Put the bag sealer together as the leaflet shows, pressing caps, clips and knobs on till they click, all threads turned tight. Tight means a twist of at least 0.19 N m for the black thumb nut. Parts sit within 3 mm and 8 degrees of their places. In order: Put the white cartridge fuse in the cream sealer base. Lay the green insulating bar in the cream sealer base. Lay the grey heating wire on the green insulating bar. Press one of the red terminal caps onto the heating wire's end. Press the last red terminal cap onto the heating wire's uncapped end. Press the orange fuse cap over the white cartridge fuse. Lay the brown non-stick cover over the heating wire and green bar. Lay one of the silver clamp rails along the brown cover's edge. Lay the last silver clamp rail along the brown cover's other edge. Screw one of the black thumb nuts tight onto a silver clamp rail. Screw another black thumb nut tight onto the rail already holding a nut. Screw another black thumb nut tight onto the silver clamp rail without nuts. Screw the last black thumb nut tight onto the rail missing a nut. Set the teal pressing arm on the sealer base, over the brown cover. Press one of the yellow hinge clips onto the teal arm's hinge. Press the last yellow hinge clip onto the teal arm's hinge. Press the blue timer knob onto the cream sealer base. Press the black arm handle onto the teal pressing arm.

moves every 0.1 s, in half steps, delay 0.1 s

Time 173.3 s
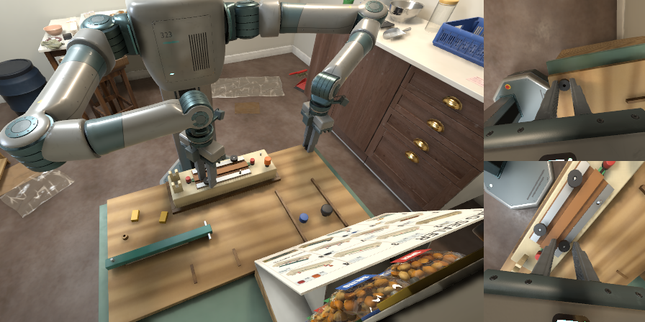C547 R472650365500600500577500436036e390588343 L562666419500600500534500406024e607571487

R497498500 L499496502
R497488500 L499484502
R496474499 L497466500
R488466486498506499503 L492436497500494500500
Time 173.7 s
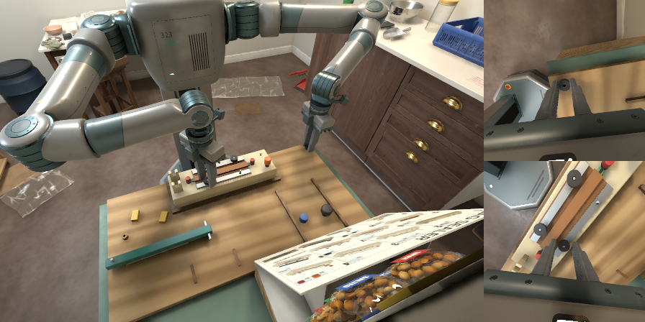C547 R472649365500600500577500436036e390587343 L563664420500600500534500406024e607571487

R476468468500512500500 L483410493500484500500
R459478440500518500500 L458408476500458500500e493454461
R447484416500524500500e440484502 L432422457500430500500
R440492401500528500500e429484504 L414440444503408500500
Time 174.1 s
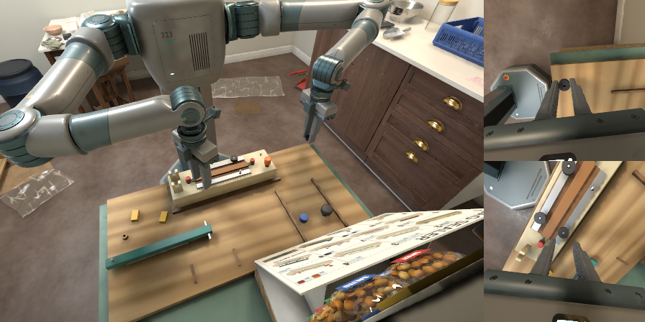C547 R467644358500600500571500430039e386584342 L559650417500600499549499413024e607566487

R438496397500532500500e432488506 L406456439502398501500
R438502397500532500500 L406466439502394501500
R438508397498532499500 L403474439499392502500
R436514396497530500500 L402478438499392502500
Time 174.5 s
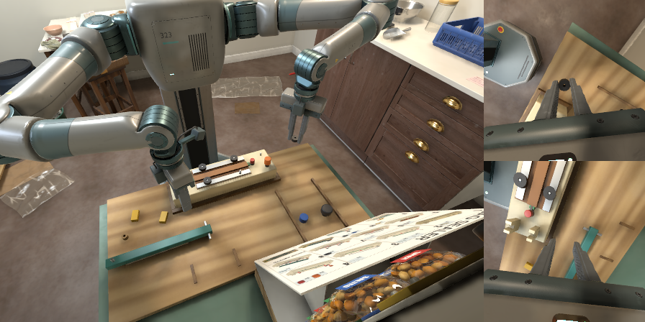C547 R457644339500600501557501418039e373582343 L542643406500600500591500458024e603558466

R439526403497528500500 L399482436499390502500
R444538409498526499500 L398484433500388500500e436474379
R458546431498522499500 L396486432500384500500e430472384
R471544458 L395488431499382502500e420474387
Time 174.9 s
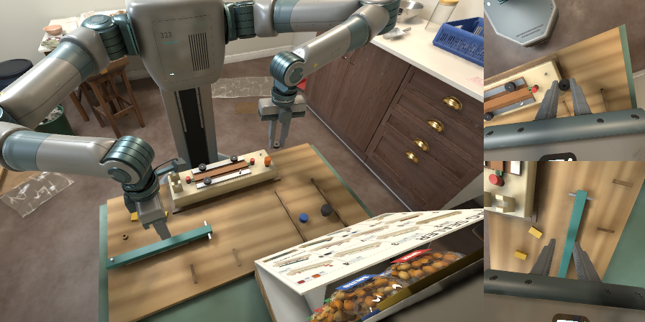C547 R446649322500600500541500409039e365584345 L525640394500600500597499525024e593554444

R487532484499506502500 L394490432499380502500
L394492432499380502500
L405496440499392502500
L424500451497414500500
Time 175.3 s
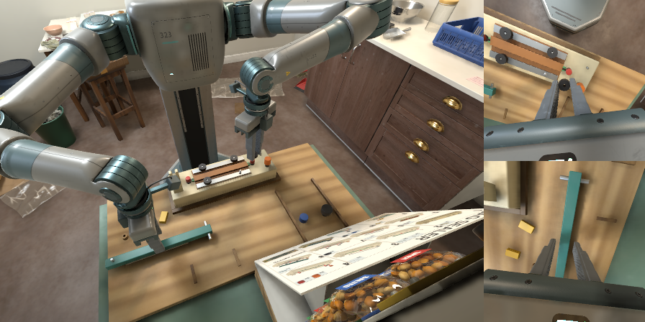C547 R444655318500600500537501407039e363587346 L505638381500600501554499584024e578549425

R500498503498500499500 L451510468497442500500
L476524485e476510475
L492532497
L500530503
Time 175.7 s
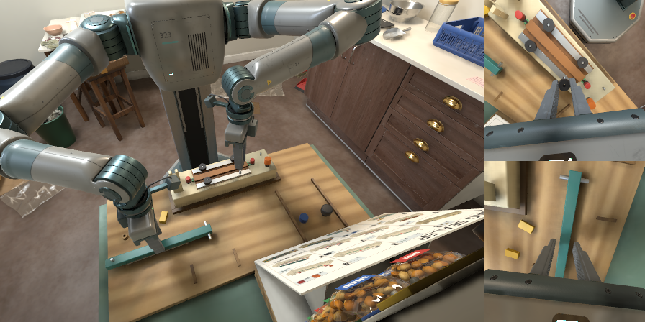C547 R444655318500600500537500407039e363587346 L497641375500600500524500597024e568549415

L500522503
L500516503500500500500
hold
L500504503
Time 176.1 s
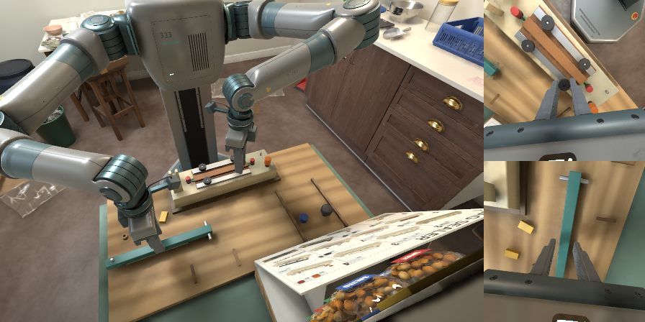C547 R444655318500600500537500407039e363587346 L497645375500600500524500597024e568551414

hold
hold
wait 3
R503498502 L502498504
hold
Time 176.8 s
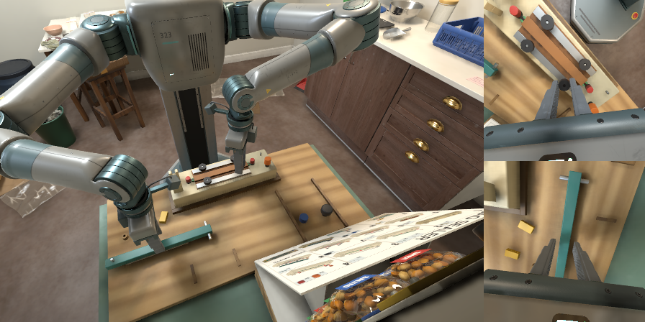C547 R444655318500600500537500407039e363587346 L497646375500600500524500597024e568552414

hold
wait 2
L500500503
L500502503
L500508503
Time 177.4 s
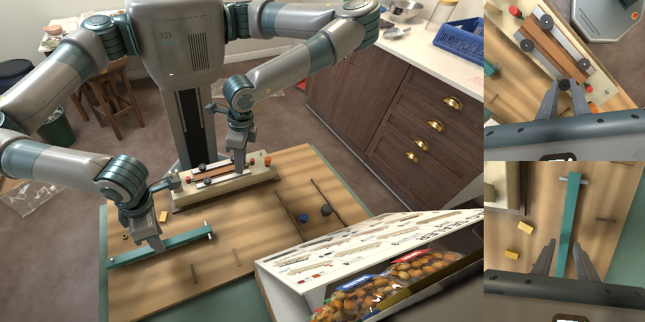C547 R444655318500600500537500407039e363587346 L497646375500600500524500597024e568552414

L500512503
L500516503
L500516503500506500500
L502512501500546500500
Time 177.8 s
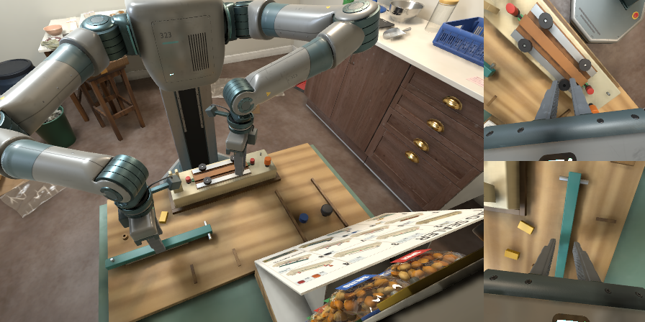C547 R444655318500600500537500407039e363587346 L497648375500600500524500597024e568553414

L502506501500590500500e501510498
L500500503500620500500
L500500503500630500500
L500500503500634500500
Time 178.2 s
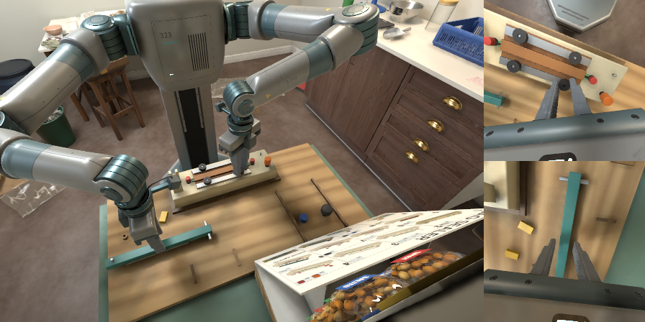C547 R444655318500600500537500407039e363587346 L497649375500600500570500571024e568555413

L500500503500634500500e501512498
L500500503500634500500
L500500503500634500500e503510500
L500500503500634500500
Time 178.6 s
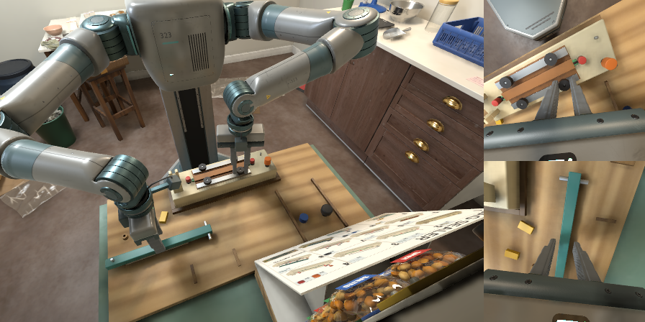C547 R444655318500600500537500407039e363587346 L497649375500600500600500496024e569557414

L500500503498634499500e503510500
L500500503498634499500
L500500503500634500500e498504499
L500500503500634500500
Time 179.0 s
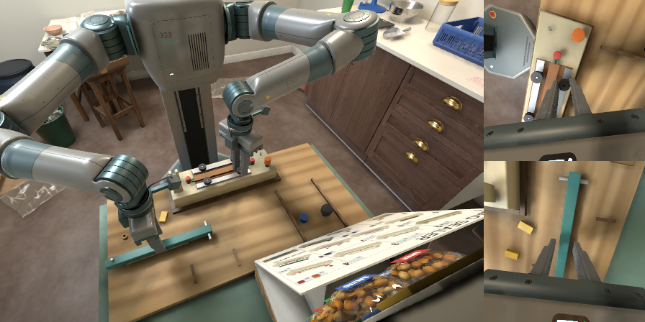C547 R444655318500600500537500407039e363587346 L497649375500600500564500423024e569558413

L500500503500634500500
R500496503 L500500503500634500500e501508498
L500500503499632502500
L500500503499632502500
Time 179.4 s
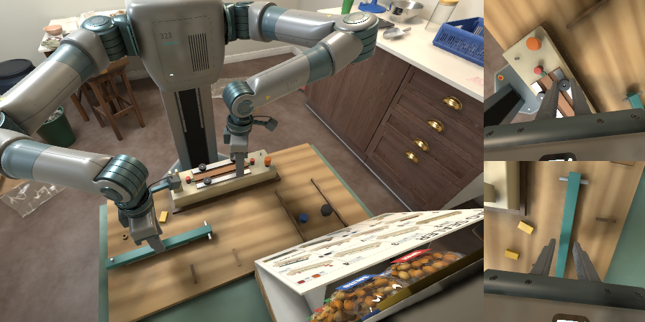C547 R444655318500600500537500407039e363587346 L497649375500600500486500401024e569559413

L500500503500634500500e504508501
L502500501500634500500
L502500501499634502500
L502500501499634502500e503508502
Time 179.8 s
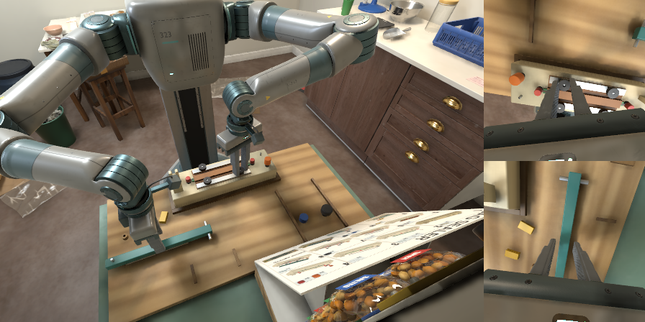C547 R444655318500600500537500407039e363587346 L497649375500600500418500443024e570560413

L502500501499634502500
L502500501499634502500
L502500501499634502500e500504500
L500500503499630502500
